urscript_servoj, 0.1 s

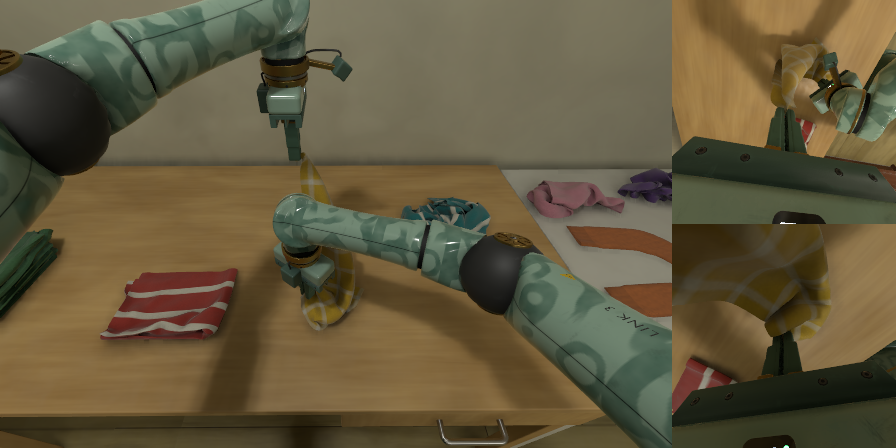R joints 71 -3 -86 64 97 -102 137, 472 60 877, 0 0 -100, -60 -80 0, 3. L joints 105 5 -91 46 137 -119 -8, 598 75 1129, 0 0 -100, -100 -1 0, 2. Torso joints 370. Base. Head 0 45. Camera 137 1 1409, 71 0 -71, 0 -100 0
servoj([1.2471, -0.0575, -1.4996, 1.1213, 1.7007, -1.7756, 2.3829]) # right
rq_move(249) # right
servoj([1.8347, 0.0886, -1.5859, 0.8036, 2.3952, -2.0802, -0.1373]) # left
rq_move(250) # left
set_torso([0.370])
set_base([0.000, 0.000, 0.0000])
set_head([0.0004, 0.7844])

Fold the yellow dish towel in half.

servoj([1.2861, 0.0511, -1.4868, 1.3007, 1.7731, -1.8523, 2.3188]) # right
rq_move(250) # right
servoj([1.8512, 0.1198, -1.5819, 0.8287, 2.4172, -2.1037, -0.1269]) # left
set_head([-0.0010, 0.7848])
